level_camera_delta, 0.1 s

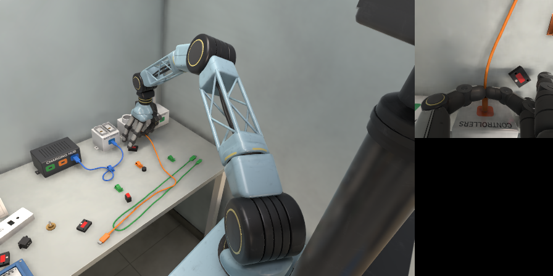R -196 836 1150, -1 100 1, -67 0 -74, 0, tips 0 -9 159, 30 108 170, 0 11 161, -30 94 176. Base. Camera 879, 7 58 81, 99 -12 0

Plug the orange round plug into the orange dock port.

R494499503500500500501t500514490i500501499m500476484r500501500 B500500500
